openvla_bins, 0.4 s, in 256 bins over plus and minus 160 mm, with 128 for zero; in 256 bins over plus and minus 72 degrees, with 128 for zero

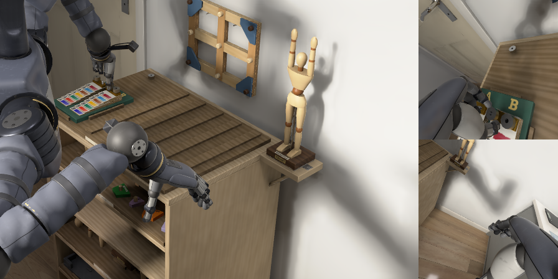R -72 136 1395, -3 85 53, 84 -26 48, 96, tips 15 -12 123, 21 106 124, 4 106 125, -13 107 122, -28 104 102. L -318 -179 2226, -3 85 53, 1 53 -85, 13, tips 16 -26 125, 16 -67 125, 7 -42 69, -10 -42 62, -22 -39 56. Base. Camera 1109, 4 -85 -53

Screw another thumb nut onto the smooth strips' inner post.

128 128 128 128 128 128 255 128 128 128 128 128 128 128 128 128 128 128 128 128 128 128 128 128 128 128 129 128 16 128 123 128 128 131 128 127 127 130 128 130 130 129 128 130 128 128 128
